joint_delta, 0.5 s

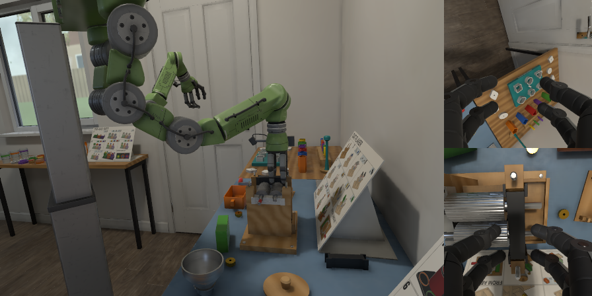R joints 8 -15 57 68 125 142 71, 475 -250 167, 0 0 -100, 70 71 0, 36, tips 19 -28 147, 18 24 146, -18 24 146, -18 -25 146. L joints 28 -16 74 82 132 132 -49, 511 429 402, 52 28 -81, 72 37 59, 51, tips 19 34 146, 18 -33 147, -18 -34 146, -18 34 146. Torso joints 824. Base. Camera -75 -926 466, 45 87 -21, 88 -47 -8

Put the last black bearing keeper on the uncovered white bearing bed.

R500474608461423596418501t500502499i500502500m500502500r500498500 L500500500500500500500501t500500500i500500500m500500500r500501500 B500500500
